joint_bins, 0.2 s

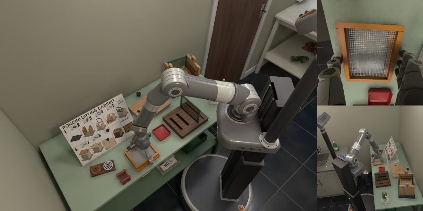R joints -15 60 -6 101 9 23 39, 579 86 34, 1 -1 -100, 69 -72 1, 152, tips 0 -93 176, 30 90 178, 0 90 178, -30 90 178. Torso joints 981. Base. Camera 371 781 1357, 9 -63 -77, -99 -13 -1

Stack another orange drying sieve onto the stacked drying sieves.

128 128 128 128 128 128 128 227 128 136 128 128 120 128 128 120 128 128 120 128 128 128 128 128
